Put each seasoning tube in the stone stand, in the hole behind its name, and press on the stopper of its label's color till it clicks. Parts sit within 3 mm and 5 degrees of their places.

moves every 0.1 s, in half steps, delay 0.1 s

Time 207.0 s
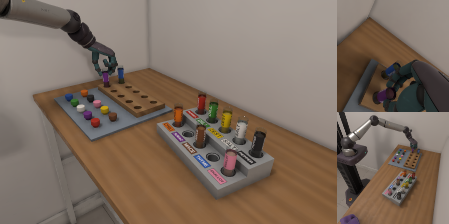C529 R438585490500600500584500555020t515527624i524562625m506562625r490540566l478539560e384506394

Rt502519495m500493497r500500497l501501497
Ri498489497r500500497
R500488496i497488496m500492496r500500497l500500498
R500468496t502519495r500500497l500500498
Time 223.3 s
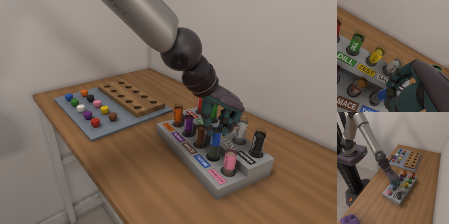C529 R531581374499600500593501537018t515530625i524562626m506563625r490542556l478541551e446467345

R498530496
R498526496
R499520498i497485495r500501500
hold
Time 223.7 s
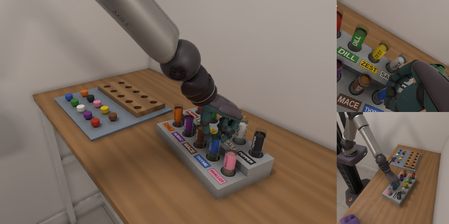C529 R531585374499600500593501537018t515530625i524562626m506563625r490542556l478541551e450468343

R499504498
hold
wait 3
R499498498t502512497i498493498m500495498
R499494498t501500500i500499500m500499500
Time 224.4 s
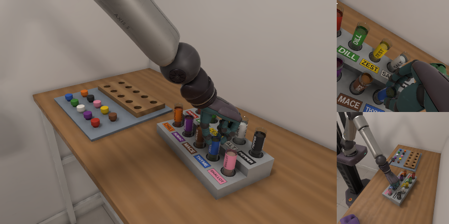C529 R531586374500600500593501537018t515530625i524562626m506563625r490543556l478541551e451468343

Rt500498500i500502500m500502500
Rt500497500i500504500m500504500
Rt500491499i500511499m500511499r500499502l500499501
Rt500488499i500514499m500513500r500498504l501497503
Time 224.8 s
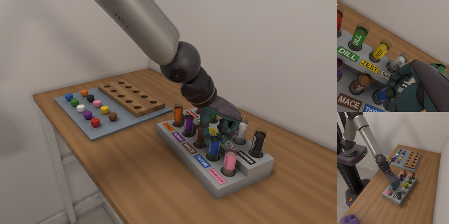C529 R531585374499600500593501537028t515525625i524568626m506568625r490543557l478541551e450468343

Rt500492499i500509499m500509500r500499503l501498505
Rt500497500r500499506
hold
R499484498r500499505l500501503
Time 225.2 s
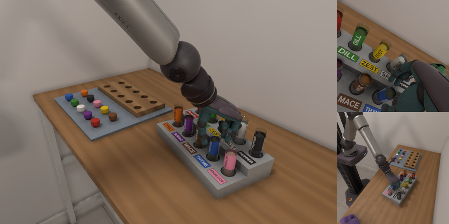C529 R531585374500600500593501537045t515517624i524577625m506577625r490541563l479539556e450468343

R500458500r500500502l500500503
R480438510r500500502l500500502
R444436527500498500500l500500502
R406452544500496500500
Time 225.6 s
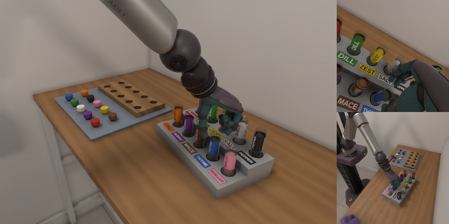C529 R528578376500600500593500537044t515517624i524577625m506577625r490541566l478539559e442465346

R382474555500494500500
R373494559500492500500
R371506560500490500500
R372512562500490500500
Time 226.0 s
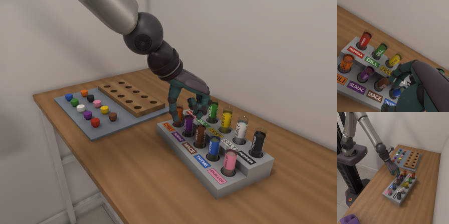C529 R508575386500600500591500541044t515517624i524577625m506577625r490541566l478539560e426460349

R372514562500490500500
R371516560500490500500
R371518560500488500500
R371520560500488500500
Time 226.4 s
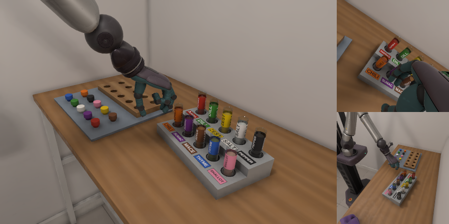C529 R487577396500600500589500546044t515517624i524577625m506577625r490541566l478539560e411460354

R371522560500488500500
R371526560500490500500
R373528559501490502500
R376534560501492502500
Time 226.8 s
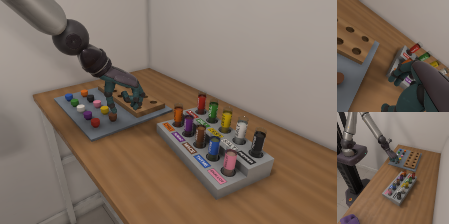C529 R465582407501600500585500552044t515517624i524577625m506577625r490541566l478539560e393464359

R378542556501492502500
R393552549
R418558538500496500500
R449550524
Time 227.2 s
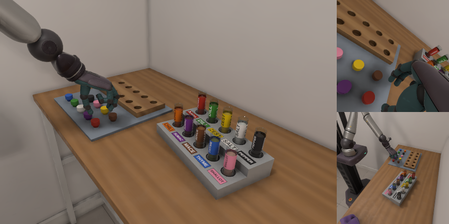C529 R448589415500600500584500555044t515517624i524577625m506577625r490541566l478539560e380470363

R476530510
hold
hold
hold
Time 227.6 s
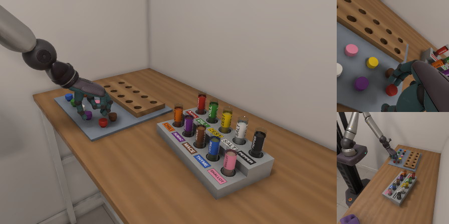C529 R443594418500600500583500555045t515517624i524577625m506577625r490541566l478539560e376475367

hold
hold
R508478498
R524458499
R557458497
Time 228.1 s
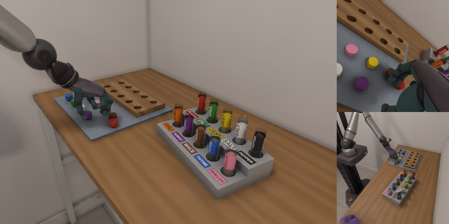C529 R444592418500600500583500555045t515517624i524577625m506577625r490541566l478539560e376474366

R584480497
R581514496
R557538497
R526536498
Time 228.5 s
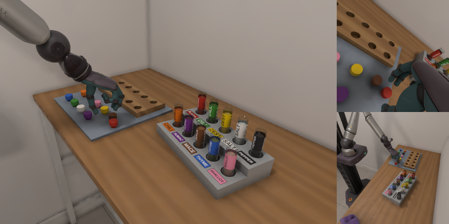C529 R456590418500600500583500555044t515517624i524577625m506577625r490541566l478539560e390471368

hold
R501506497
hold
hold
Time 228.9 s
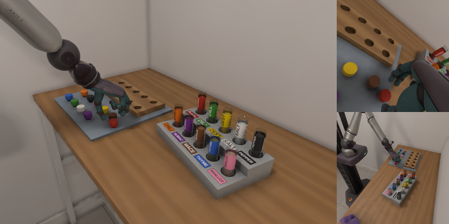C529 R458594418500600500583500555044t515517624i524577625m506577625r490541566l478539560e394471370

hold
R501512497t500505500i500496500m500496500
R501524497
R501532497t500505500i500496500m500496500
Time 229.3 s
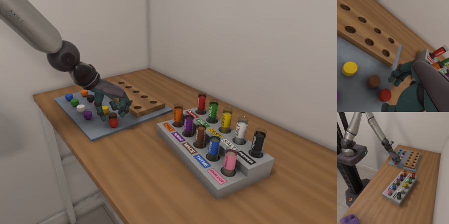C529 R458596418500600500583500555038t515520624i524574625m506574625r490541566l478539560e395472371

R501530497t500504500i500496500m500496500e529508517
R500520496t500504500m500496500e522506511
Rt500504500i500497500m500496500e514502506
Rt500504500i500497500m500496500
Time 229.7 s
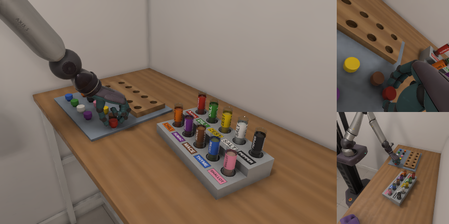C529 R458600417500600500583500555029t515525624i524570625m506569625r490541566l478539560e399473373

R499500498t500504500i500497500m500496500
Rt500504500i500497500m500496500
Rt500504500i500497500m500496500
Rt500499500i500497501m500501500
Ri500496501
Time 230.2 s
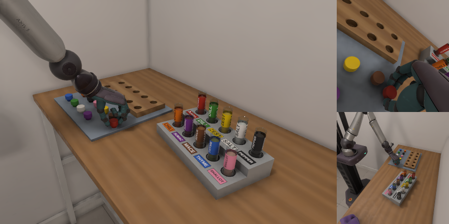C529 R458600417500600500583500555023t515528625i524566625m506565625r490541566l478539560e399473373

Rt501507498i499499499m500497499
Rt502519495i498495498m500491498r500500497l501500498
R503486496t502516496i499496498m500493498
R505460497t501516495i499493498m500492497r500500497l501500497
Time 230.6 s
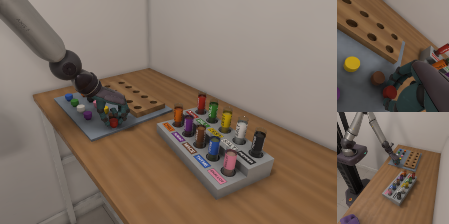C529 R458600418500600500583500555021t515530624i524566625m506565625r490541565l479540559e399473373

R525434500t501518494i499491497m500490496r500500497
R556416503t501519494r500500497l500500498
R589414506r500500497l500500498
R612420507m499490496r500500497l500500498
